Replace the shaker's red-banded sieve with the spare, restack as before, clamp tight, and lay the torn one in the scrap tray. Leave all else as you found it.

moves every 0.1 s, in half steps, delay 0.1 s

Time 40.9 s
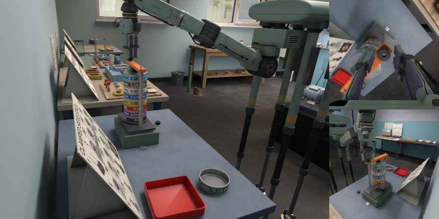C521 R462535513501600500543499590038e545508508

R500504500
hold
hold
R500502500500452500500
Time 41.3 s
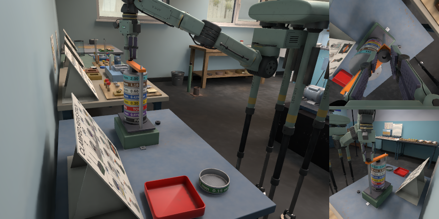C521 R462536513500600500544500590026e545509507

R500502500500406500500
R500502500500390500500
R500502500500388500500
R500502500500388500500
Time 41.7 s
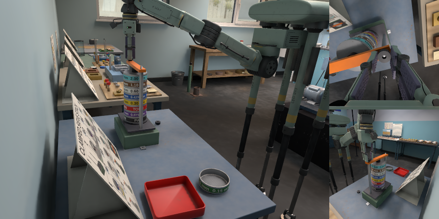C521 R462536513500600500481500598026e546509507

R500502500500386500507
R500502500500388500500
R500502500500386500500
R500502500500388500500
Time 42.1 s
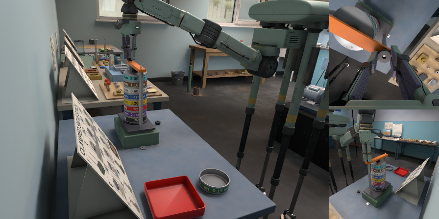C521 R462536513500600500409500542026e546508507

R500502500500386500500
R498502501500386500500
R498502501500386500500
R498502501500386500500
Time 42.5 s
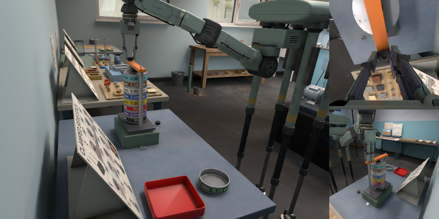C521 R462536513500600500404500471026e546508507

R500502500500402500530
R500502500500478500500
R500502500500560500500
R500500500500600500500
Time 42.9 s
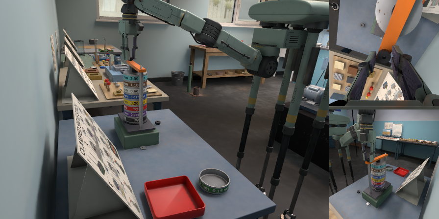C521 R462536513500600500417500445040e546507507

R499498498500606500500
R500498500500608500500
R500500500500610500500
R500500500500610500500
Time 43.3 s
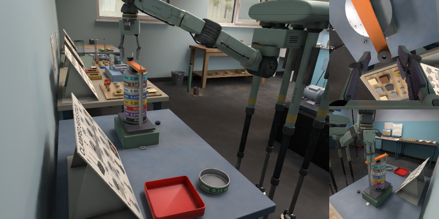C521 R462536513500600500401500511056e546508507

R500500500500608500500
R498500501500608500500
R500500500500610500500
R500502500500608500500
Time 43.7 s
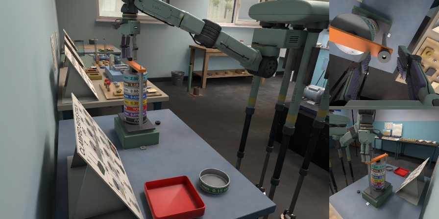C521 R462536513500600500447500585056e546508507

R500502500500608500500
R500500500500606500500
R500500500500608500500
R500500500500610500500
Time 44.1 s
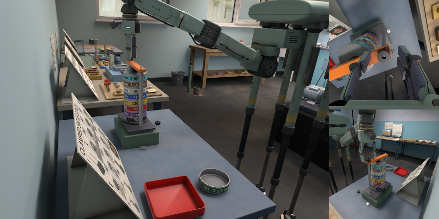C521 R462536513500600500523500597056e546509507

R500500500500610500500
R500500500500606500500
R500500500500608500500
R500500500500610500500
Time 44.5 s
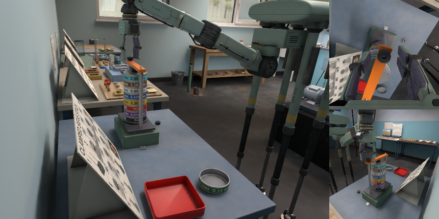C521 R462536513500600500580500559056e545509507

R500500500500610500500
R500500500500606500500
R500500500500608500500
R500500500500606500500
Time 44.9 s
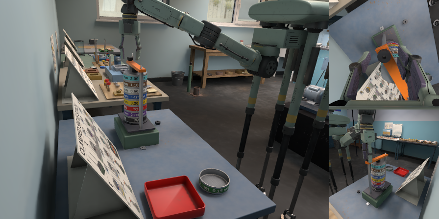C521 R462536513500600500598500483056e545509507

R500500500500606500500
R500500500500608500500
R500500500500608500468
R500500500500608500500
